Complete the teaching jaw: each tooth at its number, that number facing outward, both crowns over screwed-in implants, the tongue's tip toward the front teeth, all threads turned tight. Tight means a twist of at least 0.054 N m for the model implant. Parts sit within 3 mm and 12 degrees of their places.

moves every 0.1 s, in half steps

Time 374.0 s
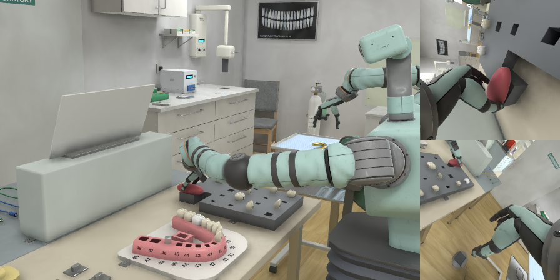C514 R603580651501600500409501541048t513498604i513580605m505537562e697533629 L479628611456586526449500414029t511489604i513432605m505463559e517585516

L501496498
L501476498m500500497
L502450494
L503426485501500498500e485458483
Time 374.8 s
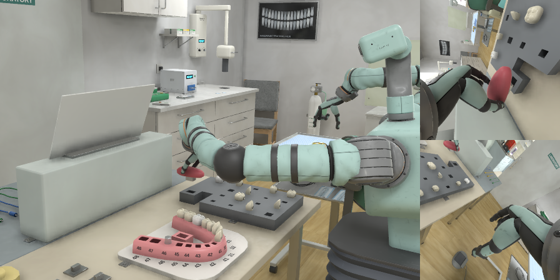C514 R603580651501600500409501541048t513498604i513580605m505537562e697533629 L479608596456586526449500414028t513489604i513432605m505463554e510575501

L499480396
L500490395
L500494395
L499496392e509490406
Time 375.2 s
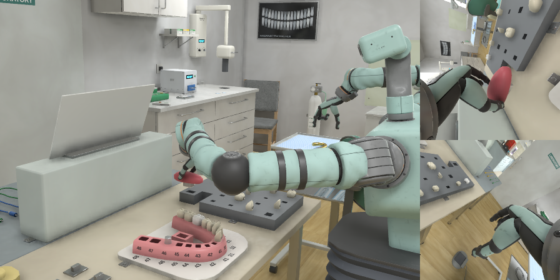C514 R603580651501600500409501541048t513498604i513580605m505537562e697533629 L478606574456586526449500414029t513489604i513432605m505462552e509574478

L499498392
L499500392
L500498395
L500498395
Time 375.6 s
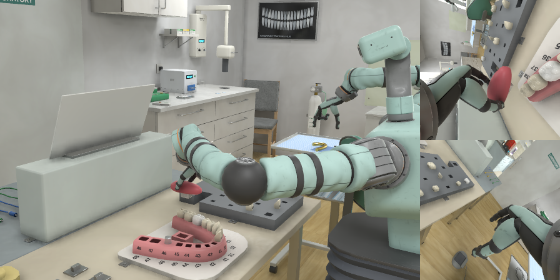C514 R603580651501600500409501541048t513498604i513580605m505537562e697533629 L478607550456586526449500414029t513489604i513432605m505462552e514571457

L500502395
L499508396
L499518406
L501538426
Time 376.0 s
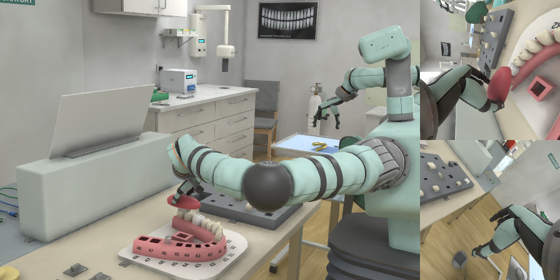C514 R603580651501600500409501541048t513498604i513580605m505537562e697533629 L478610529457586526449501414029t513489604i513432605m505462552e523568441

L500550450e518502476
L500548474
L502536489
L502516497
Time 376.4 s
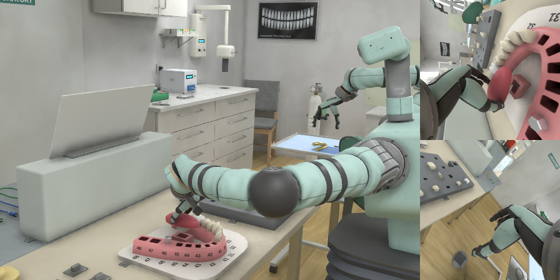C514 R603580651501600500409501541048t513498604i513580605m505537562e697533629 L477620525457587526449501414029t513489604i513432605m505462552e526570438

hold
hold
L503496499
hold
hold
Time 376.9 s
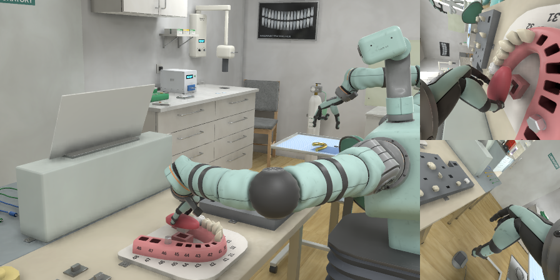C514 R603580651501600500409501541048t513498604i513580605m505537562e697533629 L477620524457587526449500414029t513489604i513432605m505462552e526570438

L502496501
hold
hold
L502508501499500502500
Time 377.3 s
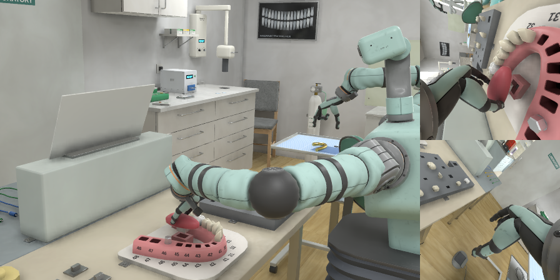C514 R603580651501600500409501541048t513498604i513580605m505537562e697533629 L477620525457586526449500414029t513489604i513432605m505462552e526570438

L502518501496498502500
L500520500496498502500
L502518501496498502500
L503518499
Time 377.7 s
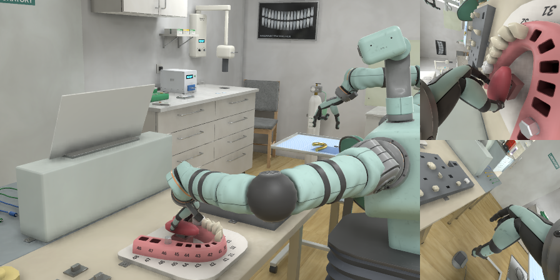C514 R603580651501600500409501541048t513498604i513580605m505537562e697533629 L477625525455587523450497413029t513489604i513432605m505462552e525572439

L503516499
L503512499
L503508499t501482497i501517497
Lt500494500i500506500
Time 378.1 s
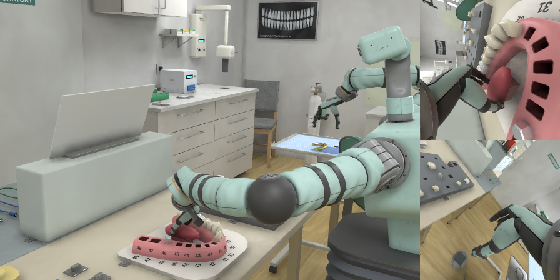C514 R603580651501600500409501541048t513498604i513580605m505537562e697533629 L477628525455586523450497413029t512489604i513433605m505462552e525573439

L501498498t501500500i500499500
Lt501501500i501498500
Lt501501500i501498500
Lt500502500i500498500
Lt500506500i500495500m500500502
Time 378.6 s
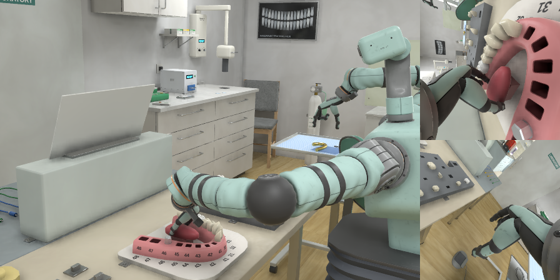C514 R603580651501600500409501541048t513498604i513580605m505537562e697533629 L477628525455587523450497413034t513492605i513429605m505462552e525573439

L503496499t500509500i500492500m500501505
L503480499t500506500i500494500
L503458499t500499500i500501500m500501508
L513442509501492498500t500490500i500509500
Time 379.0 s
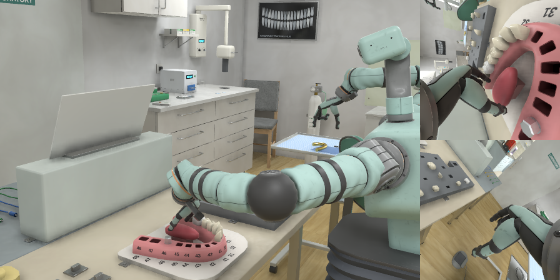C514 R603580651501600500409501541048t513498604i513580605m505537562e697533629 L478623525455587522451497413041t513497605i513424605m505464559e525571438

L526432522502482494500t500488500i500512500
L544442538504474491500t500496500i500504500
L560462554505470489500t500503500m500500501
L568478561506468487500t500499500i500502500
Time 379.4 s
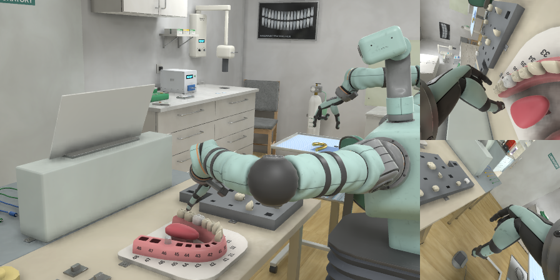C514 R603580651501600500409501541048t513498604i513580605m505537562e697533629 L488612535457589515470502405032t513492605i513431605m505464562e525564439

L571488563504466486500
L573494564504466486500t500497500
L573496564506466487500t500498500i500503500
L572496562506466487500t501490499i501511499m500500498
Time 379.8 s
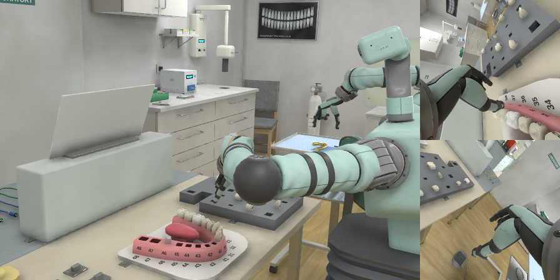C514 R603580651502600500409501541048t513498604i513580605m505537562e697533629 L504612549463593508495506400026t513488605i513435605m505464562e519567447

L571494563506466487500t500498500i500501500m500499500
L571496563506468487500m500500501
L572496562503468488500i499495500m500500501
L572496562503466488500
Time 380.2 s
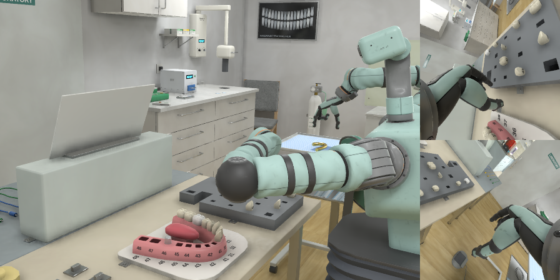C514 R603580651502600500409501541048t513498604i513580605m505537562e697533629 L520612562471596502521509403024t513486605i513436605m505463563e511573466

L571496563506466487500
L571496563506466487500i500499500
L570496560503466488500
L571498559503468488500
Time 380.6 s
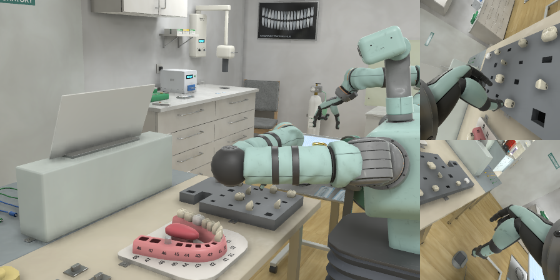C514 R603580651502600500409501541048t513498604i513580605m505537562e697533629 L536612577480598499546508412025t513487605i513435605m505463563e509574493

L570496560505468489500
L570496560506466487500
L570496560506466487500
L570498558506468487500
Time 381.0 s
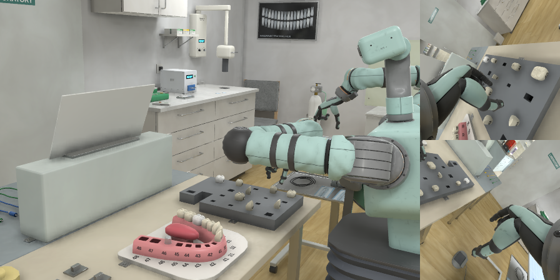C514 R603580651502600500409501541048t513498604i513580605m505537562e697533629 L551612591489599498567506426025t513487605i513435605m505463563e516568520

L570502558504468486500
L563512553505468489500
L554522545504472491500e554504564
L538528530504480491500
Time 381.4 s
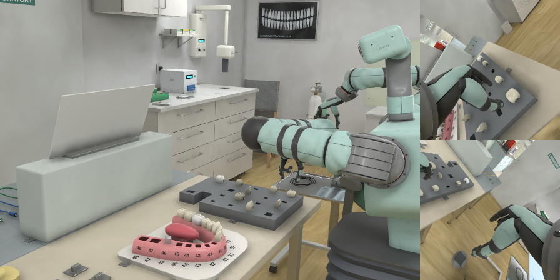C514 R603580651501600500409501541048t513498604i513580605m505537562e697533629 L565616602498600498583501444025t513487605i513435605m505463562e529564538

L522532514504488493500
L509524504504494498500
hold
hold
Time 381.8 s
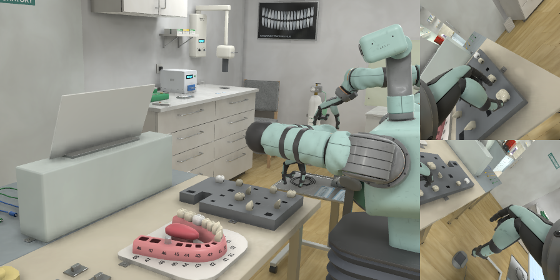C514 R603580651501600500409501541048t513498604i513580605m505537562e697532629 L566620604499600500585500447025t513487605i513435605m505463562e532567541

hold
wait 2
L501496496
L499496494
hold
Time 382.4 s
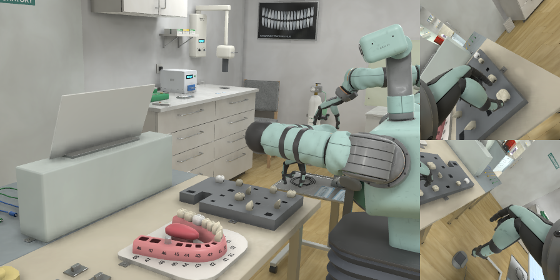C514 R603580651501600500409501541048t513498604i513580605m505537562e697532629 L566620603500600500585501447025t513487605i513435605m505463562e531567541

hold
L501512498
L501526498
L499528497
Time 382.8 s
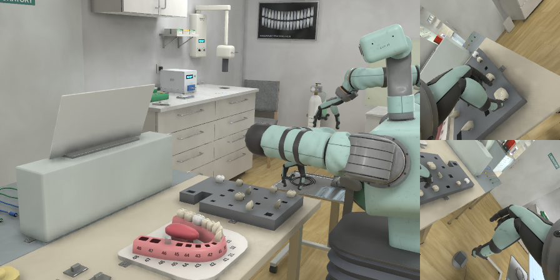C514 R603580651501600500409501541048t513498604i513580605m505537562e697532629 L566623603499600500585501447025t513487605i513435605m505463562e532569541

L501526496t500497500i500503500
L502520497t500491500i500508500
L501514498t500498500i500502500
L499508497t500492499i500507499m500500499
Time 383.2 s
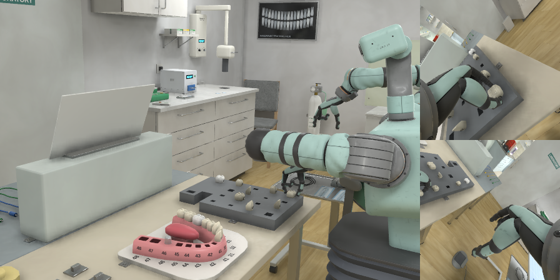C514 R603580651501600500409501541048t513498604i513580605m505537562e697532629 L566629603500600500585500447017t513482605i513440605m505464562e532573541

Lt500497500i500503500m500499500
Lt500495500i500504500m500500501
Lt500499500i500501500m500500501
Lt500493498i501507498m500500499
L501498498t501487496i502513496m500500497
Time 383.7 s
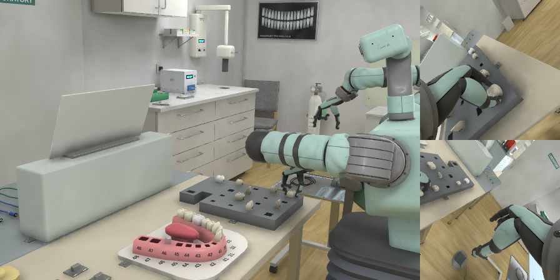C514 R603580651501600500409501541048t513498604i513580605m505537562e697532629 L566629603500600500585501447013t513479604i513442605m505463562e532573541

L501494498t501483495i502516495
L502472497m500500497
L499446494t501484495i502516495m500500497e494472498
L490426489498506499500
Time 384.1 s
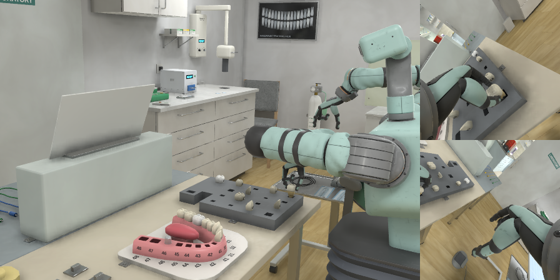C514 R603580651501600500409501541048t513498604i513580605m505537562e697533629 L566622603500600500584500446012t513477604i513443605m505463558e531570541

L478416479498514499500m500500497
L454428458500520500500
L433450442500526500500e433508408
L421468431500530500500m500500498e434534392
